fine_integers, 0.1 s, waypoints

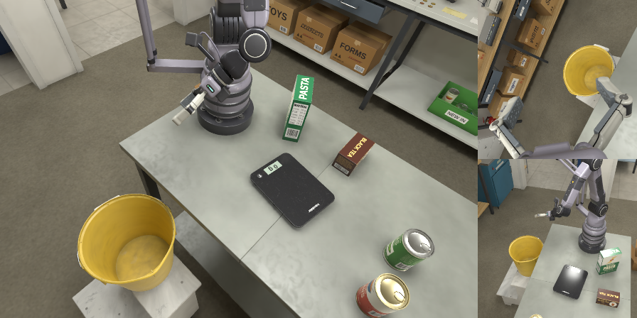R 340 -105 1187, 27 -74 -62, -90 2 -43, 92. Camera 768 -26 1609, -60 7 -80, 4 100 6
34040,-10510,118742,16312,-20287,11978,9198

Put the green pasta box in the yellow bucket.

32223,-7681,116742,15307,-22071,10625,9200
